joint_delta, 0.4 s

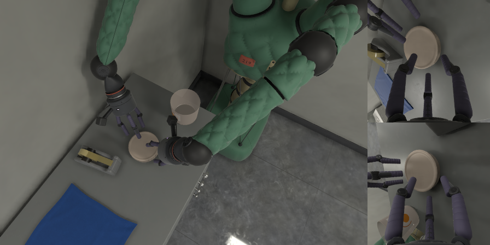R joints 20 42 22 65 25 41 109, 671 -259 44, 29 50 -82, 55 -79 -28, 58. L joints -14 76 2 49 19 48 65, 695 -157 42, 4 -57 -82, -89 36 -29, 57. Torso joints 363. Camera 862 38 824, -35 -20 -91, -50 86 1

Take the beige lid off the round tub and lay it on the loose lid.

R486366514606492509523499 L485342535644506477506500
